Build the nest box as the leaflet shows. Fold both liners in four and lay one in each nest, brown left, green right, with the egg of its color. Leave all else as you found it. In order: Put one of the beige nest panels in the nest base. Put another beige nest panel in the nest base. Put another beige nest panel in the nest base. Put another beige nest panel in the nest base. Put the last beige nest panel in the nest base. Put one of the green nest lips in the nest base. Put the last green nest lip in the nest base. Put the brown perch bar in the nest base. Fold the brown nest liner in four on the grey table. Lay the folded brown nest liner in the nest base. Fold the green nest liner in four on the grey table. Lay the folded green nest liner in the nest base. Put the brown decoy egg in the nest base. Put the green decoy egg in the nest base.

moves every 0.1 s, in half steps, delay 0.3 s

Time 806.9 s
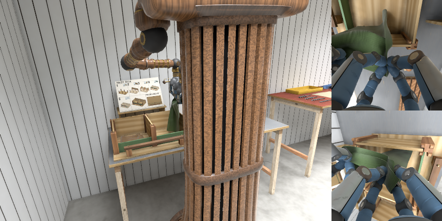C517 R520594605488591539451529418001t500489680i512503681m501510683r489496681e620505620 L517593633500600500412500547006t500513674i513501673m500488672r490504672e435512569

R472508490 L472506490
R472508490 L472508490
R472508490 L470510491e482500488
R470510491 L468510492
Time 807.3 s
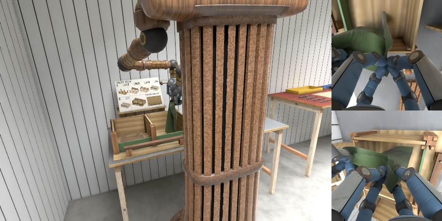C517 R514596604488591539451529418001t500489680i512503681m501510683r489496681e613507620 L511595632500600500412500547006t500513674i513501673m500488672r490504672e430513566

R467510490 L467510490
R467512490 L467512490
R469512489 L467512490
R470512491 L466510491
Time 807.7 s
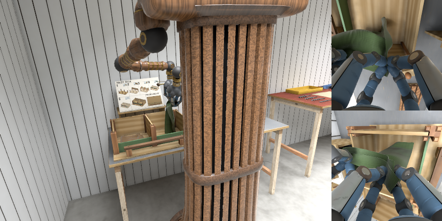C517 R508599602489591539451529418001t500489680i512503681m501510683r489496681e606510620 L504597630500600500412500547006t500513674i513501673m500488672r490504672e425513563

R469512489 L467510490
R469512489 L467512490
R469512489 L467512490e480502483
R470510491 L467510490e483500485
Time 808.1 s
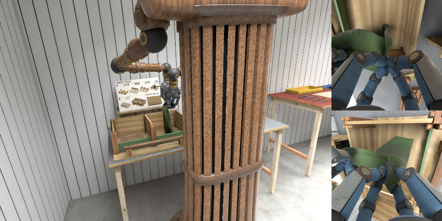C517 R500602600489591539451529418001t500489680i512503681m501510683r489496681e597514619 L496600628500600500412500547006t500513674i513501673m500488672r490504672e419516558

R482506494 L482504493
hold
R503500497499500503500
hold
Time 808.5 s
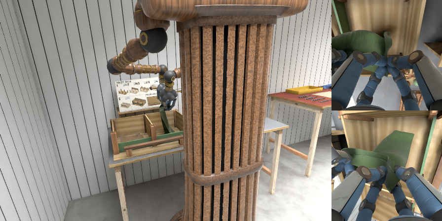C517 R494605599489591539451529418001t500489680i512503681m501510683r489496681e591516618 L489603627500600500412500547006t500513674i513501673m500488672r490504672e416516555

R504498498 L502498499
hold
R504498498 L500500500
R504498498
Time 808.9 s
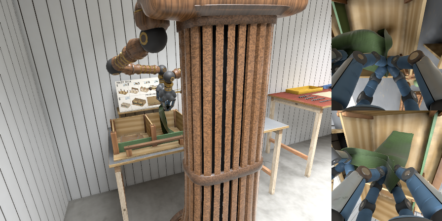C517 R493605599488591539451529418001t500489680i512503681m501510683r489496681e591516618 L489603626500600500412500547006t500513674i513501673m500488672r490504672e415516554

L504498498
hold
hold
hold
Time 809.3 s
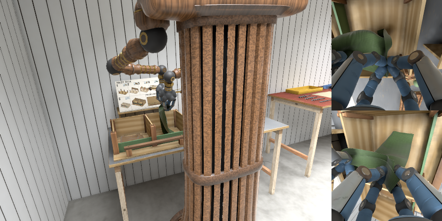C517 R493605599488591539451528418001t500489680i512503681m501510683r489496681e592516618 L488603627500600499412500547006t500513674i513501673m500488672r490504672e415516555

hold
R489504494 L487504495
R475512491 L473510492
R468514492e465504495 L466514491
R469514494e467504494 L467514490
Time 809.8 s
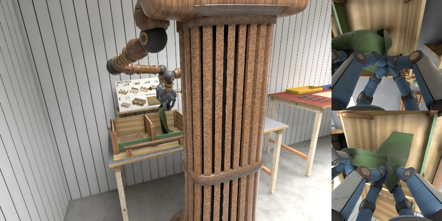C517 R494605599488591539451528418001t500489680i512503681m501510683r489496681e592516618 L489603627500600499412500547006t500513674i513501673m500488672r490504672e415516555

R473516492499500498500 L470514491
R475516491 L473516492
R475516493498500501500 L473518492
R475518493 L475518491
